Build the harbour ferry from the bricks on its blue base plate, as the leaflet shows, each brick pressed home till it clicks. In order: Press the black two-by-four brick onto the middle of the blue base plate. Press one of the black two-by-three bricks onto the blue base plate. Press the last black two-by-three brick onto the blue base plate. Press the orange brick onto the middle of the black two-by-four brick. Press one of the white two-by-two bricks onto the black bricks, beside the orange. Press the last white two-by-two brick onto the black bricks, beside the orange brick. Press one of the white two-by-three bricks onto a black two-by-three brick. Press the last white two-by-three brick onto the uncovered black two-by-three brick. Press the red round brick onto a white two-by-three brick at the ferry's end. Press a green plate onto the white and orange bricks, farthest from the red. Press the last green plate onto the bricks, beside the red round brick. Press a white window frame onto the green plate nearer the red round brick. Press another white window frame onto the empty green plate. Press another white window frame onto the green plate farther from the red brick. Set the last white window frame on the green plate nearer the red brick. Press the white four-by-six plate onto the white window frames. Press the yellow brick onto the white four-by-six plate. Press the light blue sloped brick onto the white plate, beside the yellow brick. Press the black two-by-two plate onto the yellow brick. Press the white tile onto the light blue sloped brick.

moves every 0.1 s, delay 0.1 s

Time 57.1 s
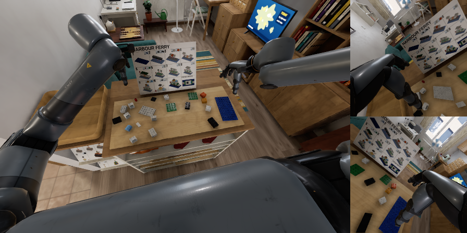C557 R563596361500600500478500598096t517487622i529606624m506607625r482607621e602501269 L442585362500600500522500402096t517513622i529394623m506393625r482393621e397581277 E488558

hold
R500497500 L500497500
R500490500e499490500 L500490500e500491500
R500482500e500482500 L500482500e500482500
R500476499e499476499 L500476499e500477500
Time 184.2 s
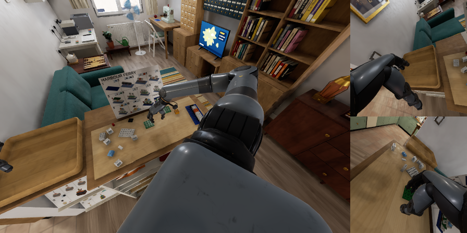C551 R466653369500600500405500468046t516515624i526578625m506578624r487540567e558563345 L368586282500600500585500447096t517513622i529394623m506393625r482393621e397583191 E442551

R448501483
R447501486500501501500
R446500487
R447500488
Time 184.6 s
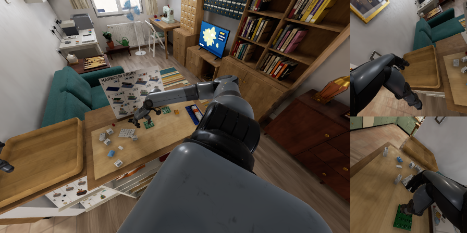C551 R444654361500600500405500469046t516515624i526578625m506578624r487540567e546574348 L368587282500600500585500447096t517513622i529394623m506393625r482393621e397583190 E442551

R447500488501501500500
R447500488
R447500487500501500500
R447501487500501501500
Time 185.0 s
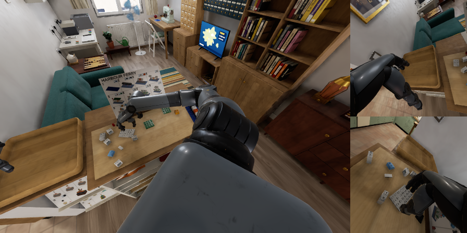C551 R421654356501600500405501470046t516515624i526578625m506578624r487540567e528585348 L368586282500600500585500447096t517513622i529394623m506393625r482393621e397583190 E442551

R447501488
R447501488501501501500
R448501488
R452503488500501500500
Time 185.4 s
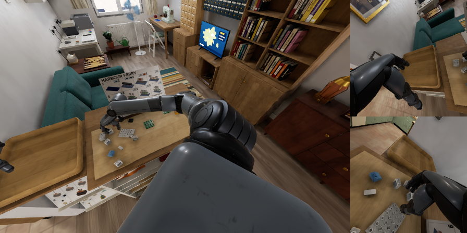C551 R398654350500600500404500471046t516515624i526578625m506578624r487540567e506589344 L368586282500600500585500447096t517513622i529394623m506393625r482393621e397583190 E442551

R458504490
R470507493
R482508497
R493506500
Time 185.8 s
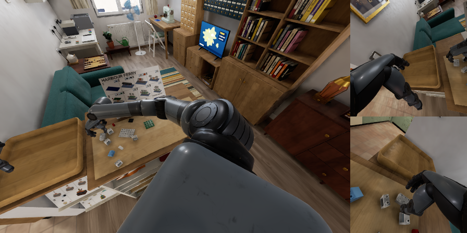C551 R380656346501600500404501472046t516515624i526578625m506578624r487540567e487589336 L368587282500600500585500447096t517513622i529394623m506393625r482393621e397583190 E442551

hold
R501500500
hold
hold
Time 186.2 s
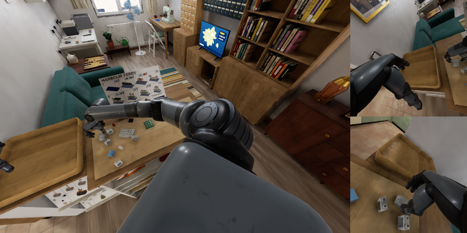C551 R378658345501600500404501472046t516515624i526578625m506578624r487540567e485589334 L368586282500600500585500447096t517513622i529394623m506393625r482393621e397583190 E442551

hold
hold
hold
hold
R500507501500501500500
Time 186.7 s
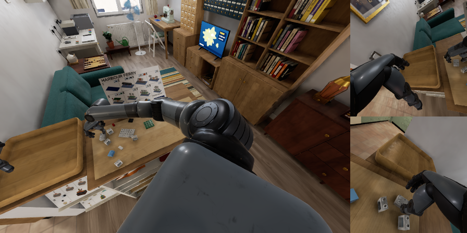C551 R378658345500600500404500472046t516515624i526578625m506578624r487540567e485589334 L368587282500600500585500447096t517513622i529394623m506393625r482393621e397583190 E442551

R500514502
R500519501500501501500
R500519501500501501500
R501517500
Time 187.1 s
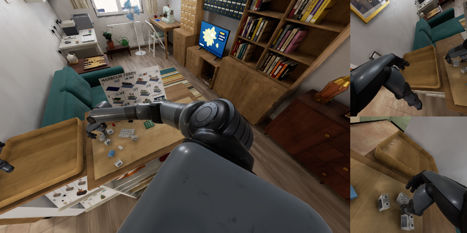C551 R378664346500600500404500473046t516515624i526578625m506578624r487540567e484590332 L368587282500600500585500447096t517513622i529394623m506393625r482393621e397583190 E442551

R500512501
R500508500
R500505500
R500503500
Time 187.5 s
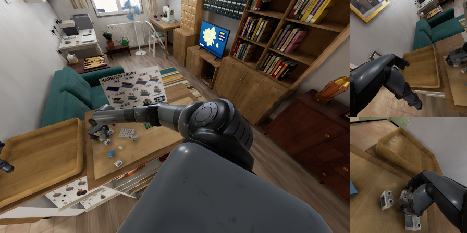C551 R378669346500600500404500474046t516515624i526578625m506578624r487540567e481591330 L368587282500600500585500447096t517513622i529394623m506393625r482393621e397583190 E442551

hold
hold
Rt501503500i500497500m500498500
Rt501505500i500495500m500495500
hold
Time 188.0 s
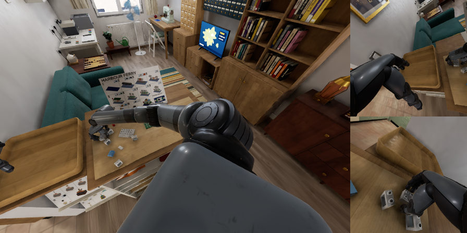C551 R378669346500600500404500474044t517516624i526577625m506577624r487540567e481591329 L368587282500600500585500447096t517513622i529394623m506393625r482393621e397583190 E442551

Rt500505500i500495500m500495500
Rt500504500i500495500m500495500
Rt500504500i500495500
Rt500504500i500495500m500495500
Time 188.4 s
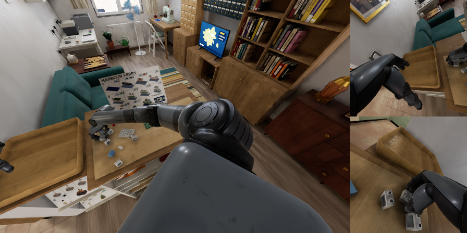C551 R378669346500600500404500474032t517522624i526571625m506571624r487540567e481591329 L368587282500600500585500447096t517513622i529394623m506393625r482393621e397583190 E442551

Rt500504500i500495500m500495500
Rt500499500i500499500
Rt500506499i500497499m500498499r500500499
Rt501514497i500494498m500496498r500500497
Rt502521495i499492498m500494497
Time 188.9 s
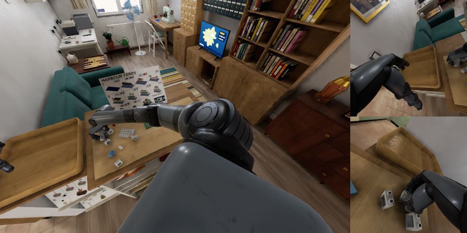C551 R378669346500600500404500474029t517522624i525568625m506567625r487540567e481591329 L368587282500600500585500447096t517513622i529394623m506393625r482393621e397583190 E442551

Rt502519495m500493497r500500497
Rt502519495i499490498m500491497r500500497
Rr500500497
Rr500500497
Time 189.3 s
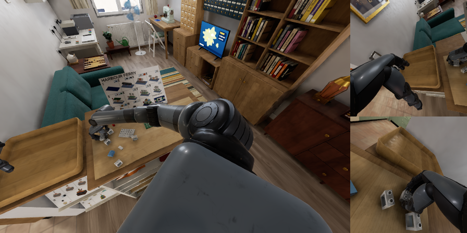C551 R378669346500600500404500474026t517525623i525568625m506568624r487540563e481591329 L368587282500600500585500447096t517513622i529394623m506393625r482393621e397583190 E442551

hold
R500499500r500501497
R500493500
R500484500
